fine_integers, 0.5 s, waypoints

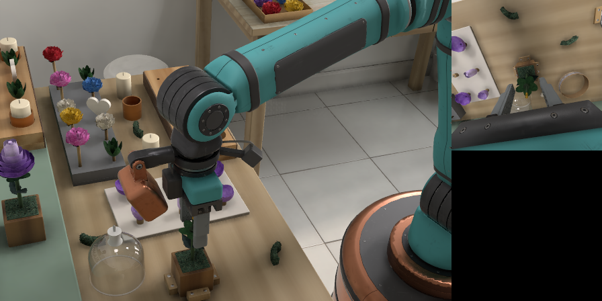R 707 368 124, 0 0 -100, -27 96 0, 52. Camera 765 1137 835, -11 -80 -59, -99 10 5
70704,36801,12395,4292,-31081,65,5157

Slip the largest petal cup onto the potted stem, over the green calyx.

70090,33342,19242,4293,-31082,63,5157
